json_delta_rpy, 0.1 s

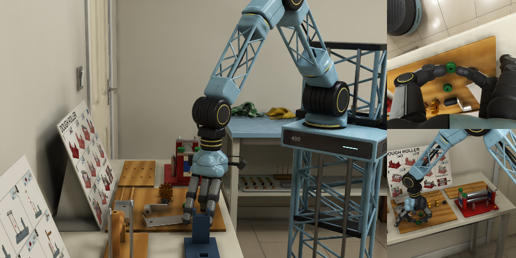R 722 -52 888, -1 0 -100, 95 33 0, 18, tips 0 -23 158, 30 112 167, 0 18 160, -30 112 167. Base. Camera 1805 712 1404, -78 -59 -21, -61 79 2

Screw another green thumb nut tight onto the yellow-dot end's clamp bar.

{"arm": {"position": {"x": 0.0, "y": 0.0, "z": 0.5}, "grip": 0.02, "index": {"index_x": 0.0, "index_y": -2.4, "index_z": 1.8}, "ring": {"ring_x": 0.0, "ring_y": -2.5, "ring_z": 1.8}}}
